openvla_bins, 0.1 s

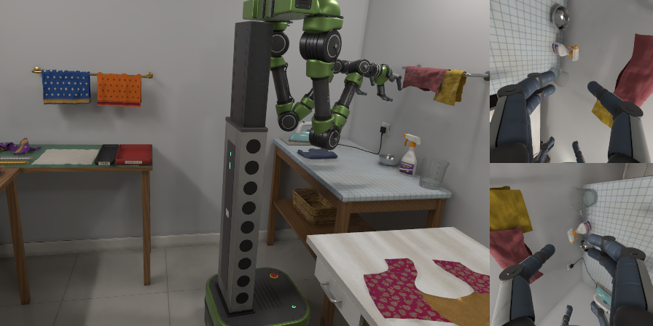R 687 -323 1736, 63 62 47, -71 70 4, 50, tips 0 -34 145, 12 33 147, -12 32 147. L 625 -382 1915, 66 65 38, 69 -72 3, 49, tips 0 34 146, 12 -33 147, -12 -32 147. Base. Camera 1478, 6 -95 -30

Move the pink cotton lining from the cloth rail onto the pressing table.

136 117 129 127 129 132 101 128 128 128 128 128 128 128 128 128 136 117 129 127 125 130 100 128 128 128 128 128 128 128 128 128 128 128 128
